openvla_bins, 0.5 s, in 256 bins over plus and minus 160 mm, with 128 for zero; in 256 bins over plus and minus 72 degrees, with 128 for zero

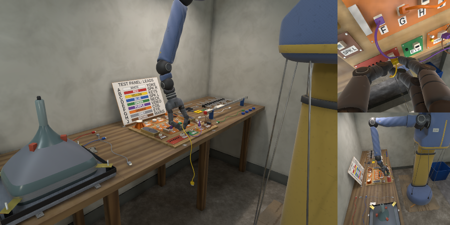R 76 84 1235, 32 94 8, 90 -33 29, 0, tips 0 -13 175, 15 19 179, -15 -3 173. Base. Camera 1232, 0 -96 -29

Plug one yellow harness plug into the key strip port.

126 140 114 128 128 128 0 128 128 128 128 128 128 128 128 128 128 128 128
